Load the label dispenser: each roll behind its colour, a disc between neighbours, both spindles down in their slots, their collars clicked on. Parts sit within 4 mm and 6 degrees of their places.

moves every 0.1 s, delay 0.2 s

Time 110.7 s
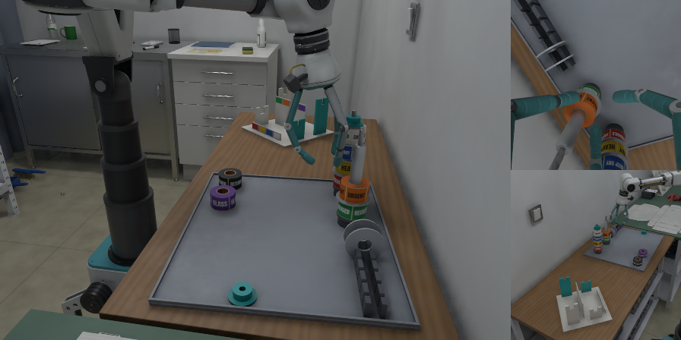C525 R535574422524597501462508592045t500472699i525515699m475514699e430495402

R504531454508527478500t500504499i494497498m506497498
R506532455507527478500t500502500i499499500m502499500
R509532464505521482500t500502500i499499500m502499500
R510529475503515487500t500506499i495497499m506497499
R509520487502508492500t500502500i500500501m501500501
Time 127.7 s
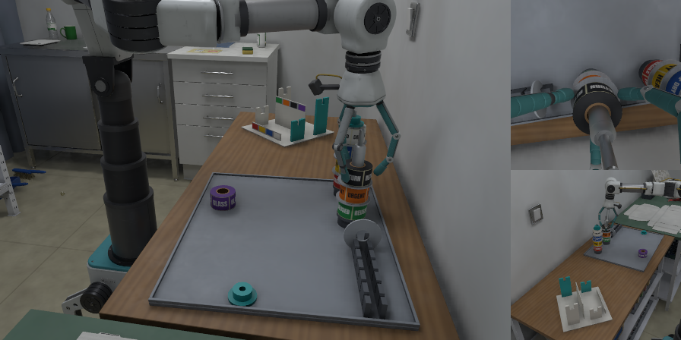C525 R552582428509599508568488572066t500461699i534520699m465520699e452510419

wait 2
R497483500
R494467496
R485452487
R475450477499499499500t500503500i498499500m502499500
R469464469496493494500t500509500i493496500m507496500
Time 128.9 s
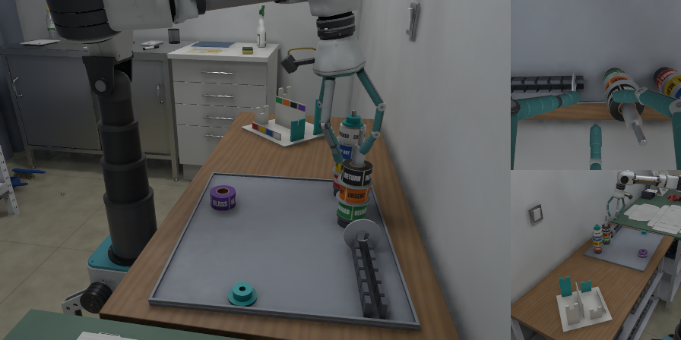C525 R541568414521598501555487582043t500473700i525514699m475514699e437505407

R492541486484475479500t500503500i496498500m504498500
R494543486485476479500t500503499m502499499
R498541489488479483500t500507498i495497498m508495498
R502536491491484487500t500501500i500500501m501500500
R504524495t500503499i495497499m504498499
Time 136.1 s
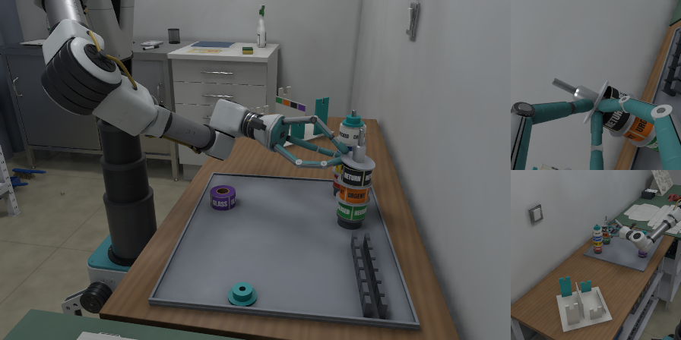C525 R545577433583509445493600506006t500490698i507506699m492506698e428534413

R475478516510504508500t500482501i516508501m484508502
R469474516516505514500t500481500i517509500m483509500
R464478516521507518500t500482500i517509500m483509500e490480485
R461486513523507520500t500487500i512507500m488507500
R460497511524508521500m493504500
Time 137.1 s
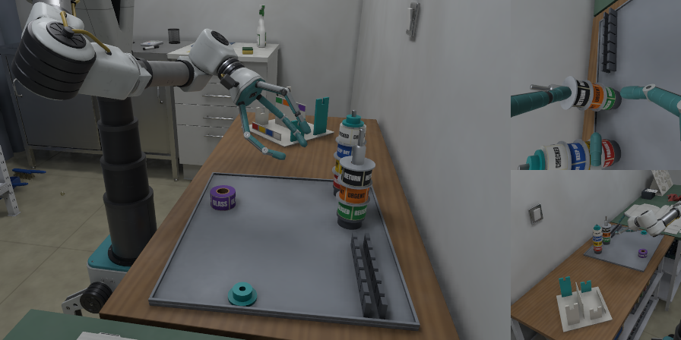C525 R520574441562559449463580548070t500458699i536521700m464521699e421525406

R462512504525508523500
R462513504525508523500
R462513503525509522500
R463514503526509522500
R463516503526508522500
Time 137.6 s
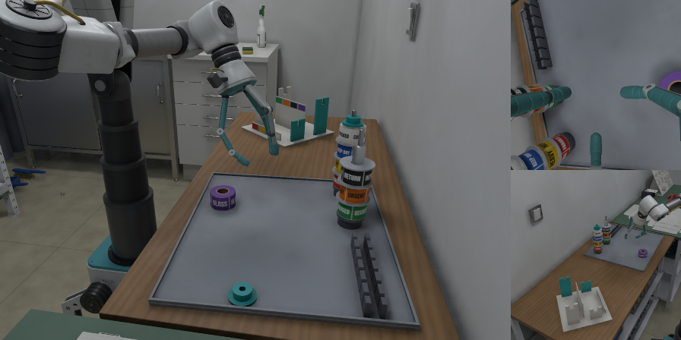C525 R503582443534589470450545574070t500458699i536521700m464521699e414517401

R463519503526508522500
R467522502523507520500
R474524502518506515500
R484521502512504510500
R491514502
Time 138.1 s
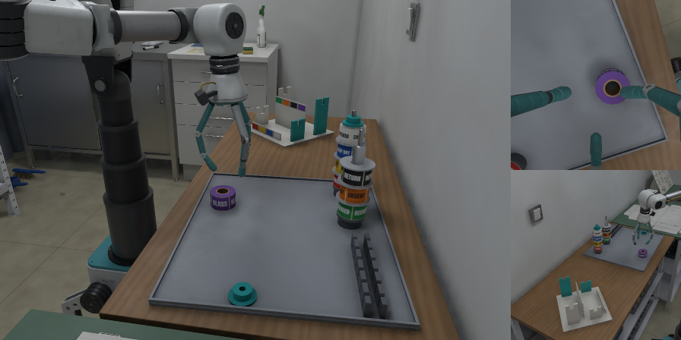C525 R487590445504600501453501588070t500458699i536521700m464521699e407509397

hold
hold
hold
hold
R499508501
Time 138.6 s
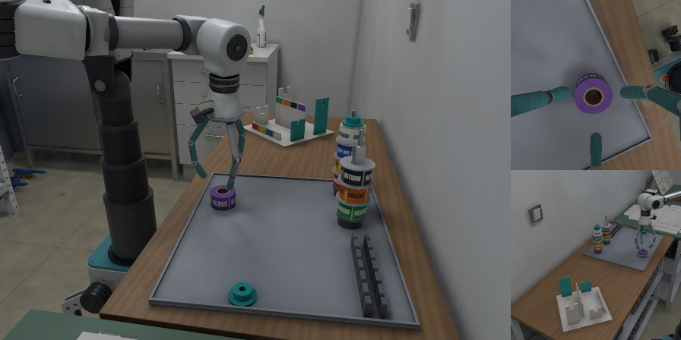C525 R482596446495599511456488589070t500458699i536521700m464521699e405510397

R499518501
R498526501
R499528501t500503500i497498500m502498500
R499525501t500505500i495497500m504497500
R499519501t500505500
R499512501t500505500i495497500m504498500
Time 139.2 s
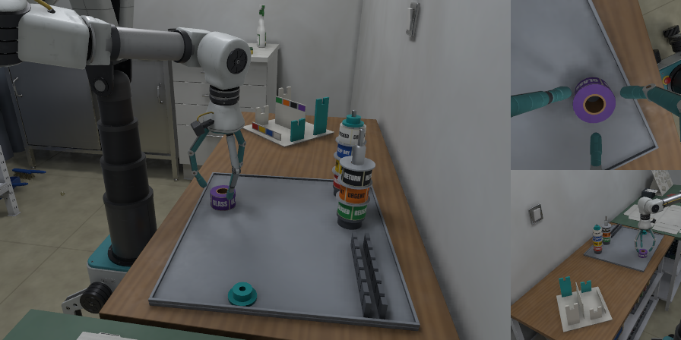C525 R482603446494599511456487589069t500459699i536520700m464521699e406512398

R499505501t500505500i495497500m504498500
Rt500505500i495497500m504498500
Rt500505500i495497500m504498500
Rt500503499i495497498m504498499
Rt500508498i489494497m510494498
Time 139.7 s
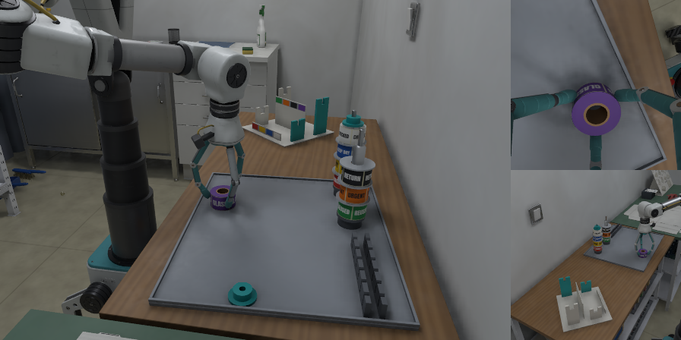C525 R482608446495599511456488589054t500467700i528516700m470517700e406514398

Rt500512497i484491495m516491496
Rt500513497i484491496m516491496
R499491501
R499478501
R503461500500502500500i484490496m516490496
R509448498500506500500t500511498
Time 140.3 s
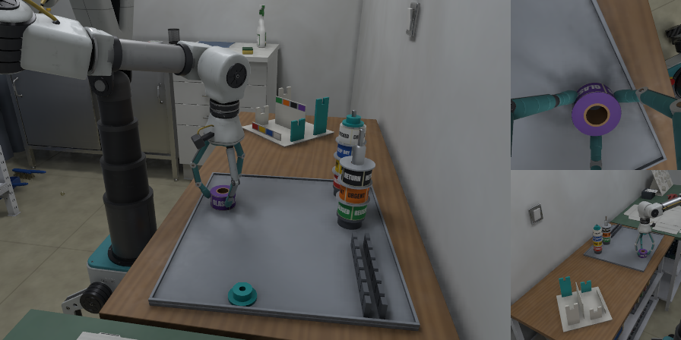C525 R482608446495599511456488589052t500468699i527516699m471517699e406514398

R520444496500513500500e508483497
R532446492500522500500
R541450490500528500500
R546453488500532501500
R548455488500533501500
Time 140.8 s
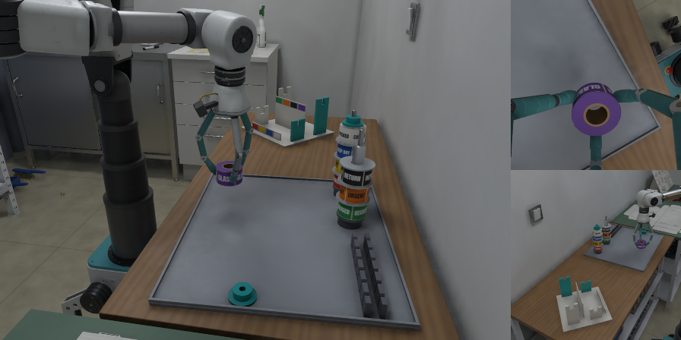C525 R487590445497599512467488594051t500468699i527516699m471517699e408509397

R548456488500534500500
R548456488500534500500
R548456488500534500500
R548456488500533500500
R549456488499533499500
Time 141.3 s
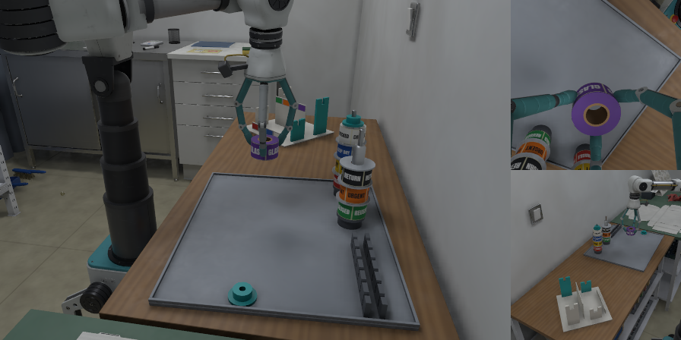C525 R507572440501599512512488598051t500468699i527515699m471517699e420508400

R550459488499532499500
R553463487499530499500
R556470486500525500500e547487524
R560478485499519500500
R556487486499512500500
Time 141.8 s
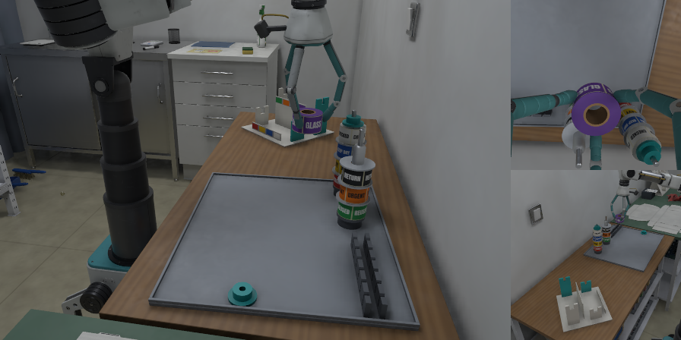C525 R528556434507599511554487583051t500468699i527515699m471517699e436506407

R547494489
R532498492499503499500
R517499496
R506499498
hold
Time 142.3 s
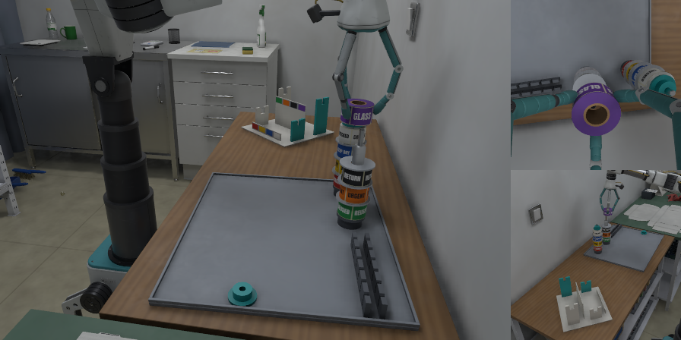C525 R549551429507599509568488572051t500468699i527515699m471517699e454501418

hold
hold
R499510502499500499500
R499522502
R499530502499500499500
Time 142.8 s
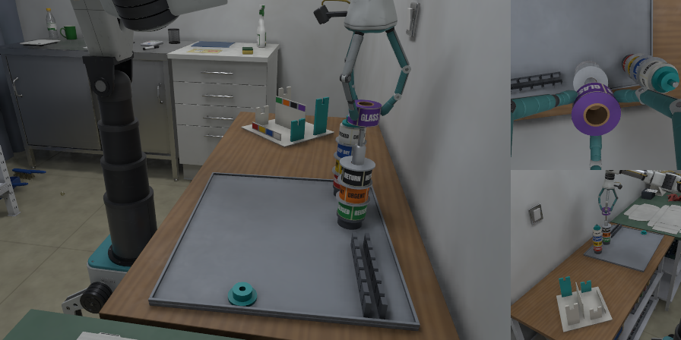C525 R552551428508599509569488572051t500468699i527515699m471517699e455501419

R499530502
R499524502
R499520502
R499520502i484492496
R499522501
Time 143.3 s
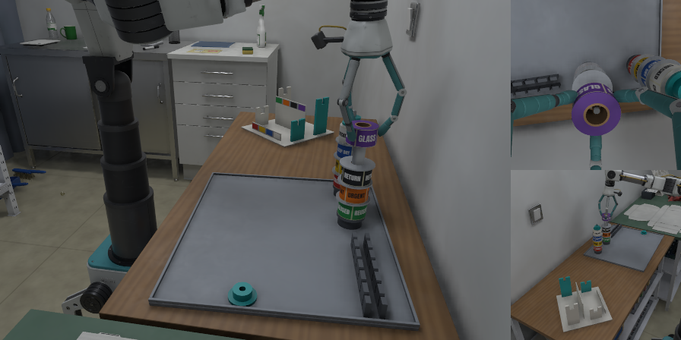C525 R552562428509599508569488572051t500468699i527515699m471517699e454506419

R499522501
R499520501t500509498i488493497m512493497
R499513501t500503499i496498499m504498499
R499506501t500499500i501500500m499500500
Rt500499500i501501500m499501500
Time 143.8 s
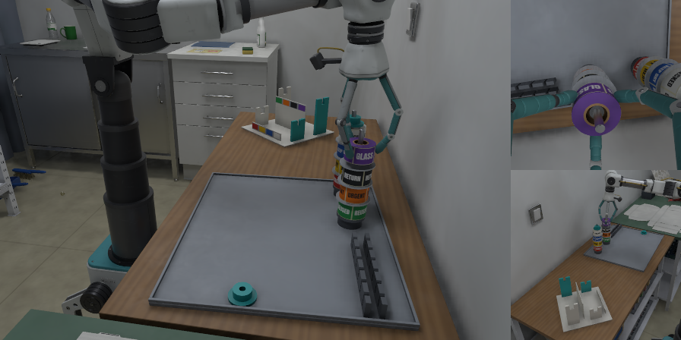C525 R552570428509599508569488572052t500468699i527516699m471517699e453510419

Rt500498500i501501500m498501500
Rt500498500i501501500m498501500
Rt500494500i506503500m495502500
Rt500494500i506504500m495503500
Ri505503500
Rm499501500
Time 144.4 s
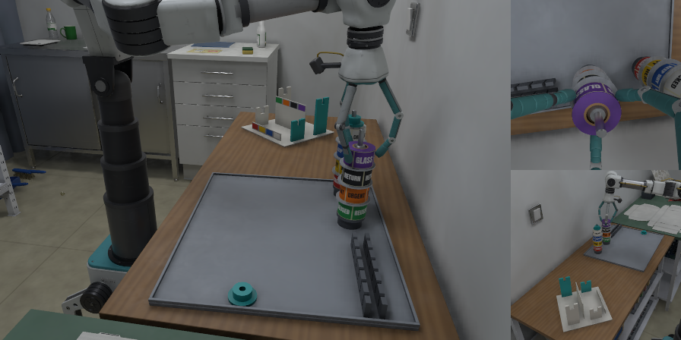C525 R552572428509599508569488572060t500464699i531518699m468519700e453511419

Rt500499501
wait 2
R498484501
R496468499t500503500i498498500m502499500
R491452493t500509500i493496500m507496500e497479492
R484448487t500512500i490494500m510494500
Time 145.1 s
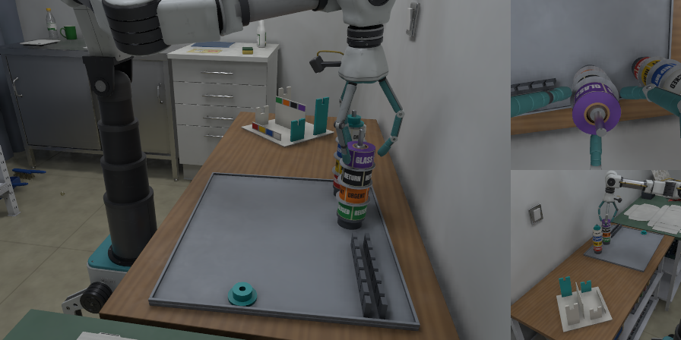C525 R552571428509599508569488572069t500459700i535521699m464521700e453511419

R473467475499500501500t500504499i495497499m506497499
R463493466499500502500t500502500i499499500m501500500
R456516459499500503500t500501500i499500500m501500500
R454527457498500503500t500507499i493496499m507496499
R454530456t500502500i499499500m501499500
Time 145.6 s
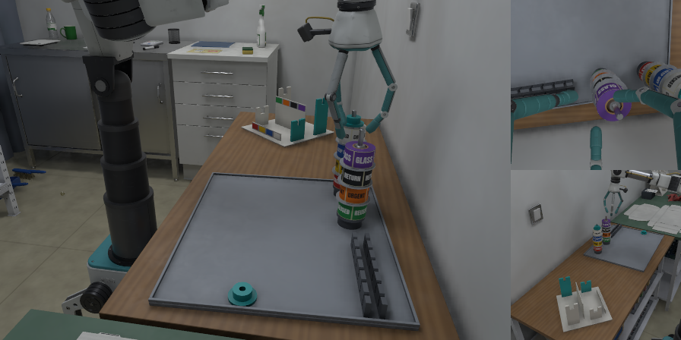C525 R543558419509599507569489572051t500468700i528516699m472516699e448505414

R455532457498500502500t500503500i498499500m502498500
R455532457498500502500t500498501i502501501m499501501
R455532458498500503500t500499500
R454532457498500503500
R454532457498500502500e464496486
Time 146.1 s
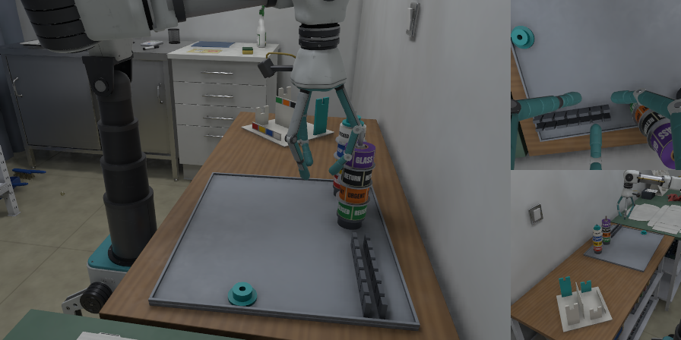C525 R525571401506600504569493572044t500472700i525514699m475514699e430508404

R454532457498500502500e465496488
R454532457498500502500
R455534458498500502500
R458535460498500502500
R467534469498500502500
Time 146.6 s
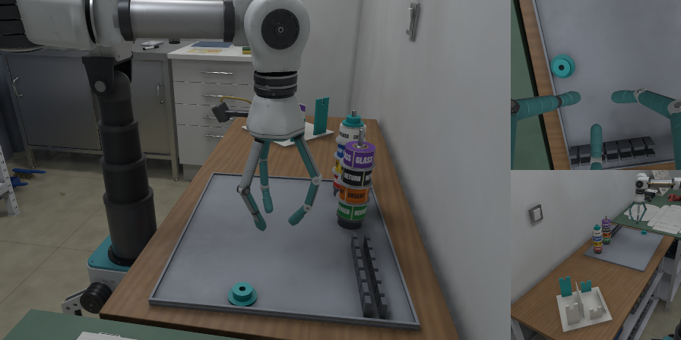C525 R507585383502600502569497572045t500471699i525515700m475515700e415507398

R477531479
R488521490
hold
hold
hold
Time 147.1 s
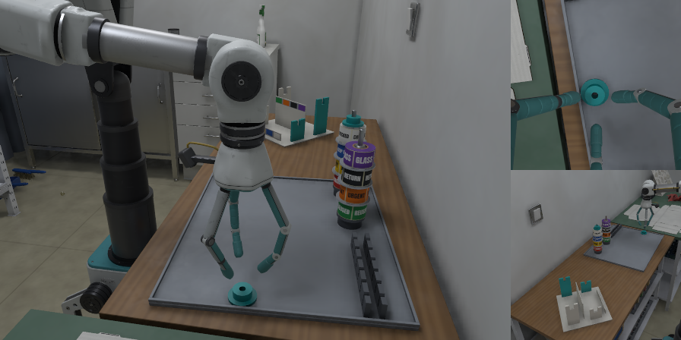C525 R496598372500600501569499572045t500471699i525515700m475515700e408508397

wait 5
R500498502
hold
hold
hold
R499508502
R499518502
R499526502
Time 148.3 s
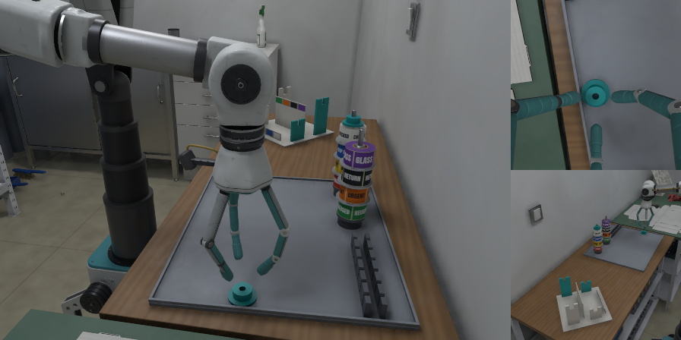C525 R496598372500600500569500572045t500471699i525515700m475515700e408508397

R499528501t500503500i497499500m502498500
R498524501t500505500i496498500m504497500
R499519501t500505500i496497500m504497500
R498511501t500505500i496497500m504497500
Rt500505500i496497500m504497500
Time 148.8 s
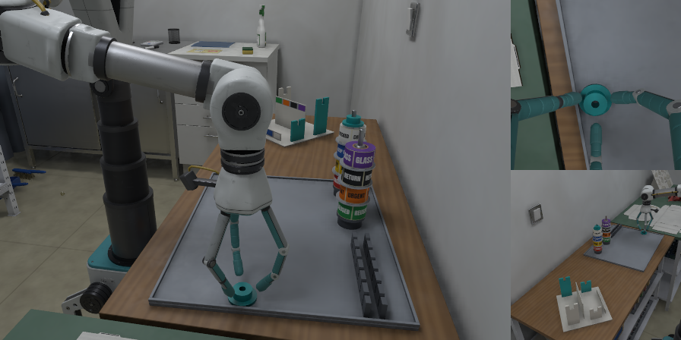C525 R496607372500600500569500572040t500474699i523514700m477513700e410512398

R499500501t500505500i496498500m505498500
Rt500501500i496498500m505498500
Rt500501500i499500500m501500500
Rt500507498i492495497m508495497
Rt500514495i484491494m515491494
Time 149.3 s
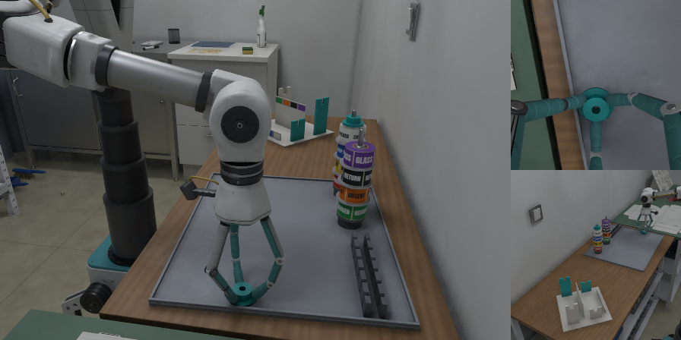C525 R496611372500600500569500572027t500480700i518510700m483510700e410513399

Rt500518494i479488492m521488492
R499490502m520488492
R499474502t500516495i480487492m520487492
R504457504500498500500
R511443509500495500500i481487492
R522440517500491500500
R533442525500487500500e525491504
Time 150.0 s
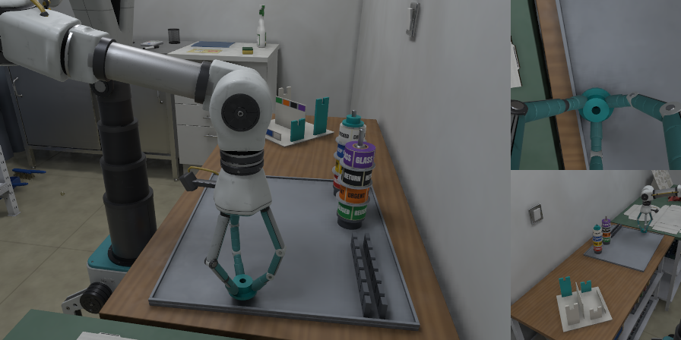C525 R496605372500600500569500572025t500482699i516510699m484510699e409511398

R541448531500484500500
R545450533500482500500
R546452534500481500500
R546452534499481500500
R547452535499481500500
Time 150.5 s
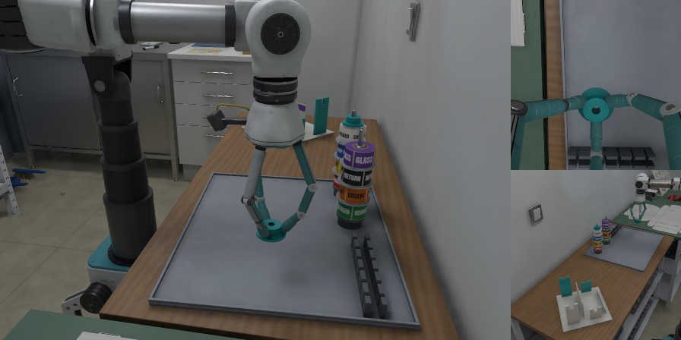C525 R509583381500600500555499583025t500482699i516510699m484510699e418507399

R547451535499481500500
R547453537500482500500
R546456539500483500500
R544463545500485500500
R542473552499488500500i481486492m519486492
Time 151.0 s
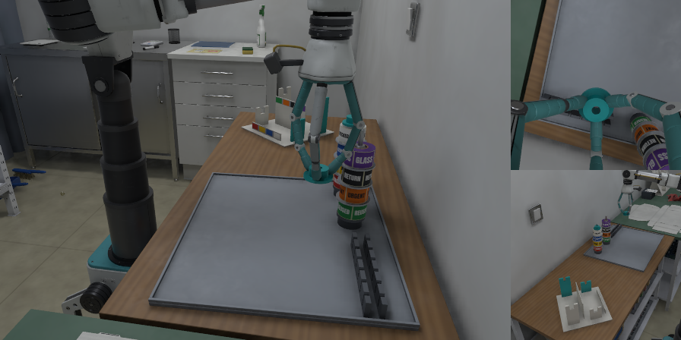C525 R528564394500600500531500595025t500482699i516510699m484510699e437504407

R537483553499492500500e538491528
R529492549499495500500
R518497536
R509499521
hold
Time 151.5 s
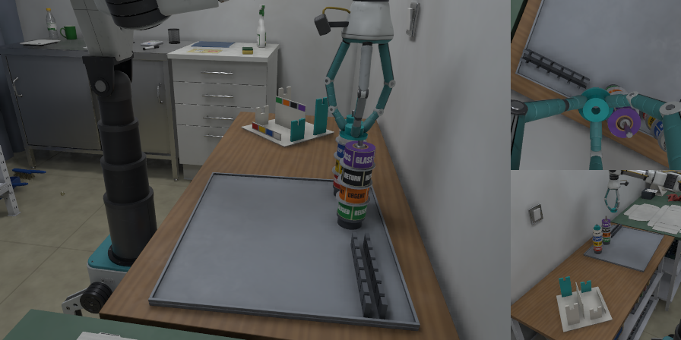C525 R545555414500600500516500599025t500481699i516510699m484509699e454500418

hold
hold
hold
hold
R498498502
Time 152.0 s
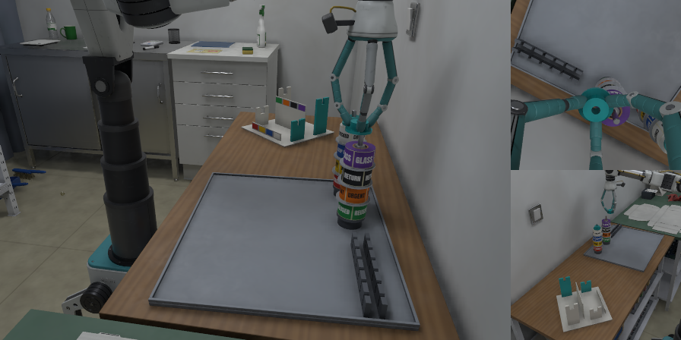C525 R548555418500600500515500599025t500481699i516510699m484509699e457500420

Ri482485492
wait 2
R502499510
R506500519501500499500
R510501526
R511501528
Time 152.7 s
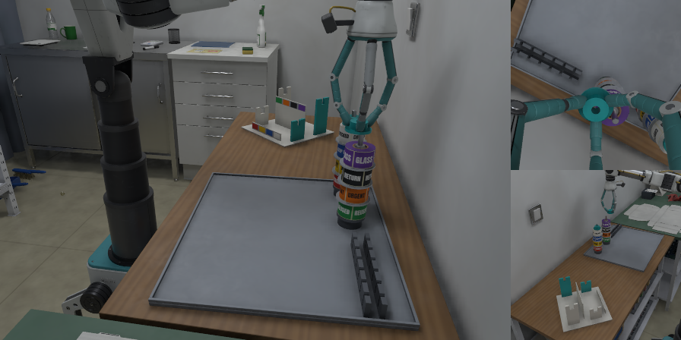C525 R548555420500600500515500599025t500481699i517509699m484509699e457500420

R509502522500500499500m518486492
R506503515
R502504508
R500505504
R499507502
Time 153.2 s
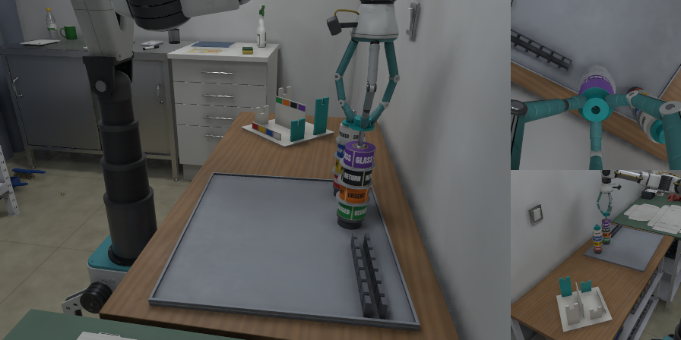C525 R552556428501600500515499599025t500481699i517509699m484509699e460502424

R499507501
R499506501
hold
hold
hold
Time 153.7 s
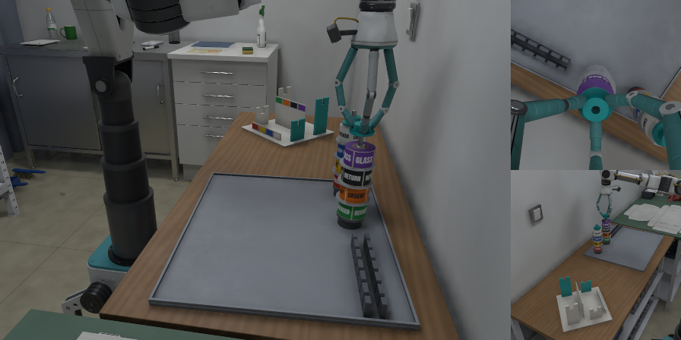C525 R552559428501600500515499599025t500481699i517509699m484509699e460503424

Rm517485492
hold
R498503501t500526490i470479485m529479485
R498512501t500535485i459473477m540473477
R498519501t500536484i459473476m541473476
R499519501
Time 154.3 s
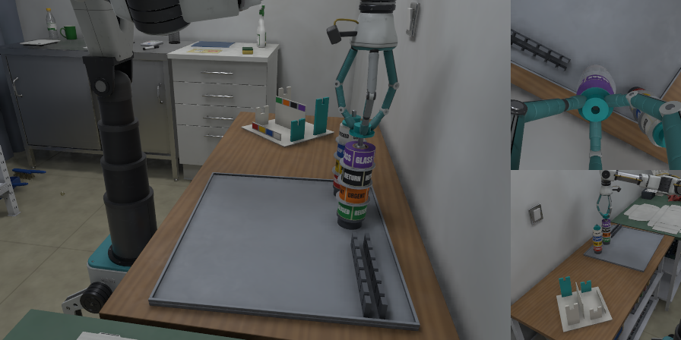C525 R552560428501600500515499599024t500481699i516509699m484509699e460503424

R499516501t500535485i460472476m541472476
R499514502
R499513501
R499513501
R499510501t500536485i458476477m543476477
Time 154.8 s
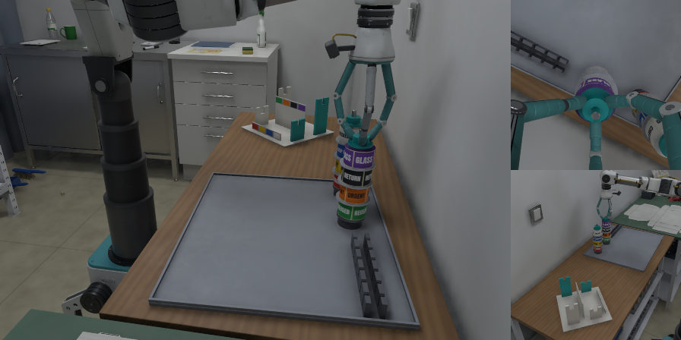C525 R552565428502600500515499599023t500482698i515509698m484509698e459506424

R499504500
R499499500
R499494501
R498492501
R498492501
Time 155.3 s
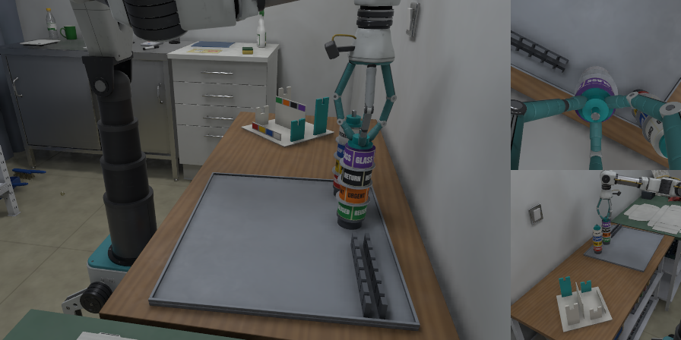C525 R552566428502600500515499599023t500482698i515510698m485509698e460506425

hold
hold
hold
Ri459473477m543474476
hold
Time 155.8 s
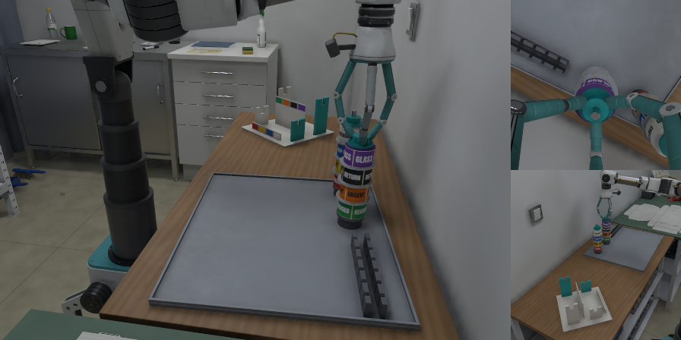C525 R552565428501600501515499599023t500482698i515510698m485509699e459506424

hold
R499499502
R499501502t500527490i468479484m533480484
R499502502t500509497i489493496m512493496
Rt500499500i501500500m499500500
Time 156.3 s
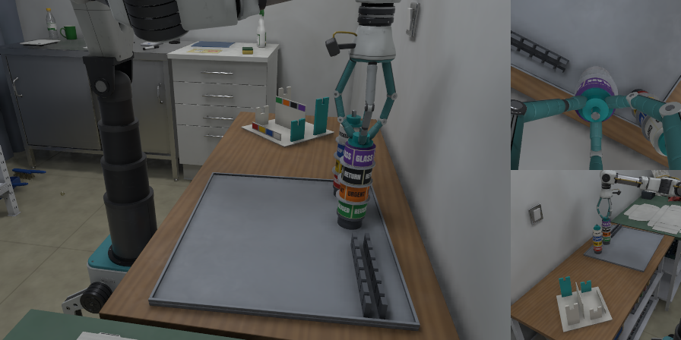C525 R552565428501600501515499599023t500482698i515510698m485509699e459506424

Rt500499500i501501500m499501500
Rt500498500i501501500m499501500
Rt500498500i501501500m499501500
Rt500494500i505503500m494503500
Rt500494501i506503500
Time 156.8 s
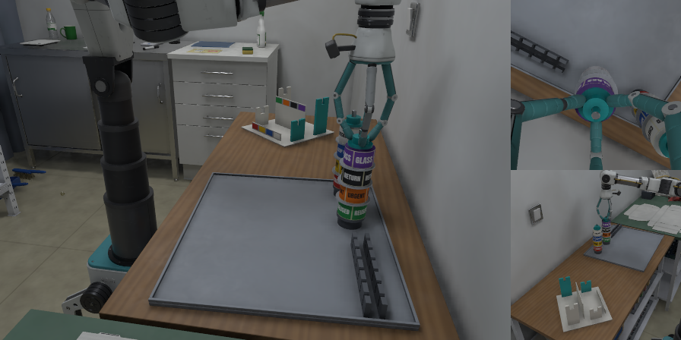C525 R552565428501600501515499599029t500479698i518511699m482511699e459506424

hold
Rm498501500
Rt500499500
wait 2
R498484501
R496472503501502499500t500497500i504501500m497502500e499487496
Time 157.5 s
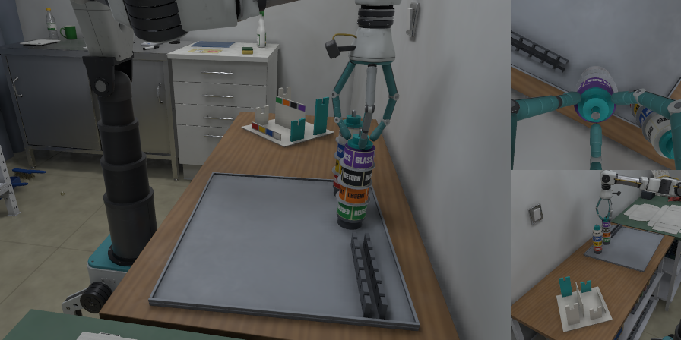C525 R552565428501600501515499599043t500472699i524515699m476514699e459506424

R487479511505509496500t500491500i508504500m492505500
R476498521510517492500t500486500i513507500m488507500
R468519527514524489500t500488500i511506500m489506500
R465531529516527488500t500493500
R467536528517528487500
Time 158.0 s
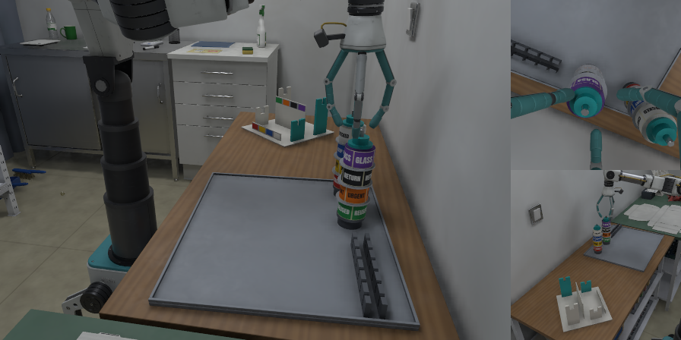C525 R548561432507600506526493596066t500460699i534520699m467520699e455505420

R470538528517528487500
R474539526517528487500
R477539525517528488500
R480539523517528487500
R484539521517528487500
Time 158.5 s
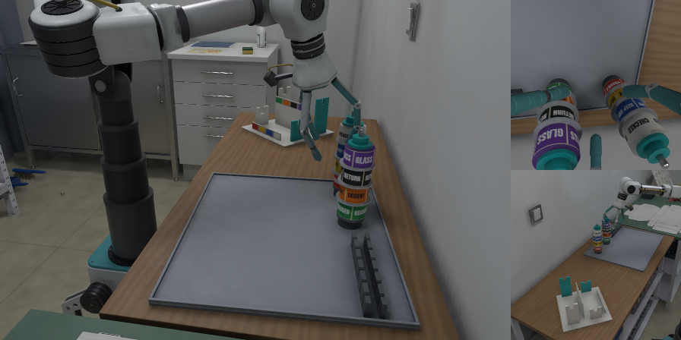C525 R538576443530593520556466575075t500456699i538522699m462522699e430517407

R489539519517528487500
R495538518517527487500
R506530518514521490500
R514521517510515492500
R514511513
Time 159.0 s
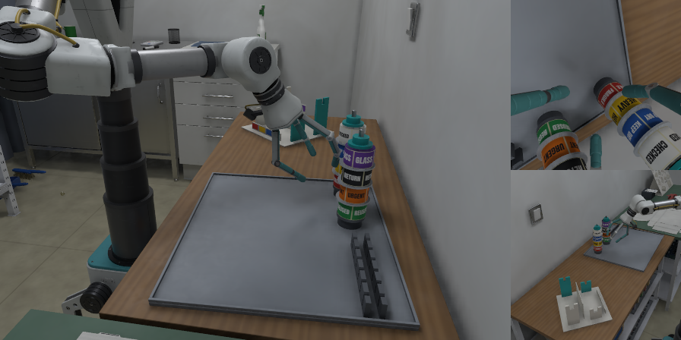C525 R535591451554581524571441539075t500456699i538522699m462522699e411526403

R509505508
hold
hold
hold
hold
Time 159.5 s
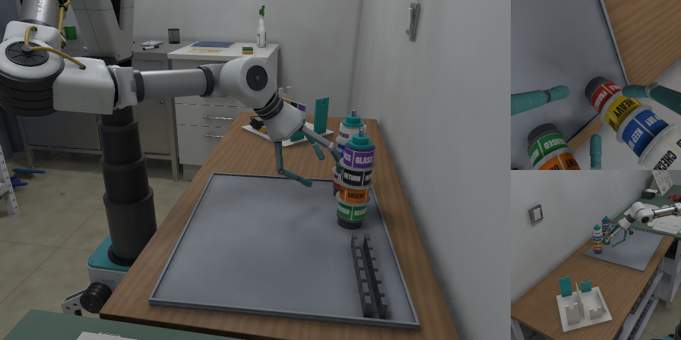C525 R539595455560576524571435528075t500456699i538522699m462522699e410533406

hold
hold
R500499500
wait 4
R510498506
R520498510e520506508
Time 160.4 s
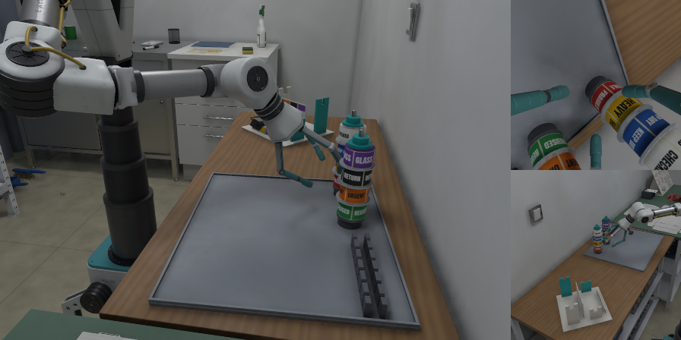C525 R540595454560576524571435528075t500456699i538522699m462522699e410533407

R530499514
R533499514t500503500i498499500m502499500
R529498513t500508500i493496500m507496500
R522498510t500512500i490494500m510494500
R513498507t500511500i490494500m510494500
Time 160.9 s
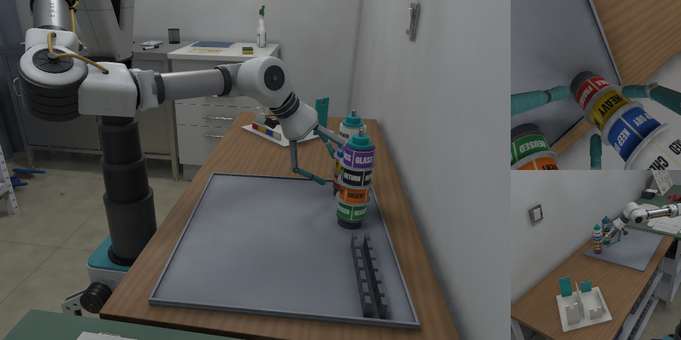C525 R549595458560576524571435528072t500458699i537521699m463521699e418536410

Rt500502499i495498499m505498499
Rt500510497i481492496m519492495
Rt500523492i465483488m536482487
Rt500532489i455478482m546477481
Ri454479482m546479482
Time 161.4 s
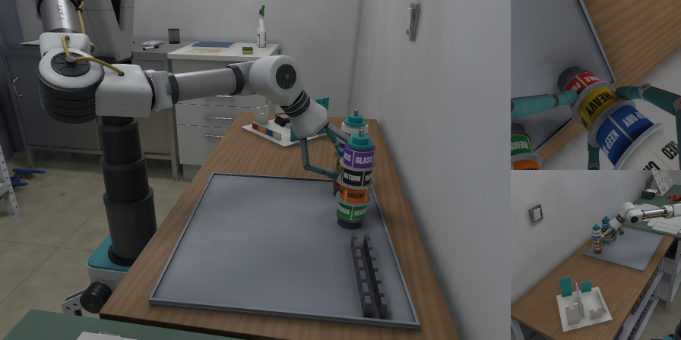C525 R553595460560576524571436528055t500469698i532515699m468515699e423538413

Rt500526492m546480482
Ri454478482
Rm547480482
R500496502t500525493m547481482
R500487501i454479482
R500476502i453479481
R499466505501501501500m547482482
R496463513502502503500i453480481
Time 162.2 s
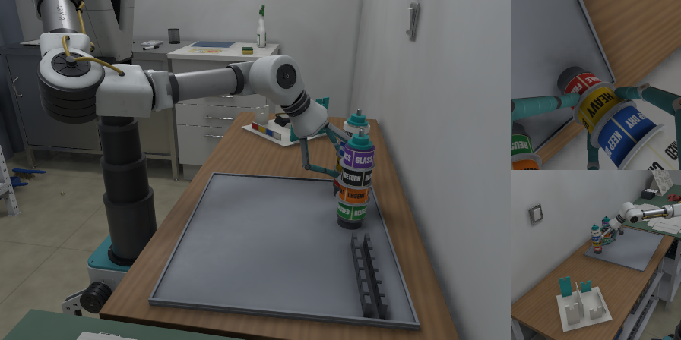C525 R553595460560577524571436528051t500473696i531514698m469513698e423538413

R491469530505505509500i453481481m548483481
R486476547509507514500m548483482
R483481561511509518500t500525493i452481481
R481484567513510521500
R480486570513511522500t500524493m548483481
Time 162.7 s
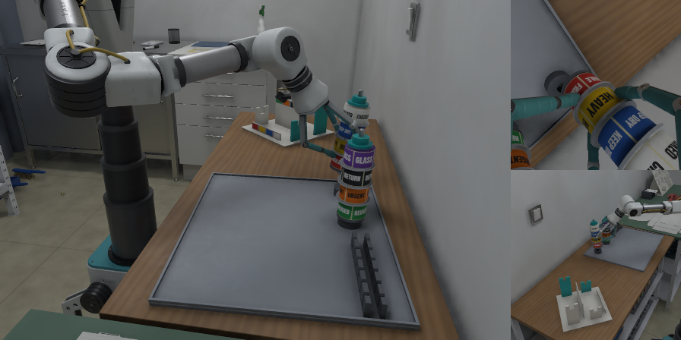C525 R551584467555580525577441522050t500473696i531514698m469514698e428535414

R479487570513511523500m549483481e536503526
R479488571513511523500e535503528
R479488570513511522500t500523493i452480480
R479489570514511522500m550484480
R479491570514511522500t500522494
